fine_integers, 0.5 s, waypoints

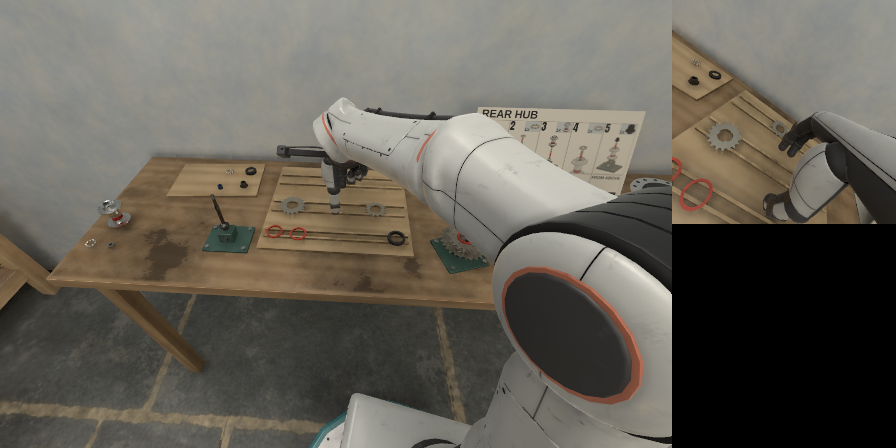R 585 322 102, 1 0 -100, 98 18 1, 80, tips 21 16 177, 34 118 178, 9 117 178, -14 57 94, -30 55 85. Base. Camera 19 177 604, 67 17 -73, 25 -97 0
58475,32180,10225,20069,24060,53,7999,2133,1626,17673,3392,11783,17816,892,11727,17782,-1410,5719,9402,-3045,5534,8485,0,0,0

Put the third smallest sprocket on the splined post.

59662,45957,6885,20008,24197,94,8170,2144,1486,17672,3417,11843,17816,893,11759,17779,-1413,5724,9432,-3009,5540,8516,0,-8,0
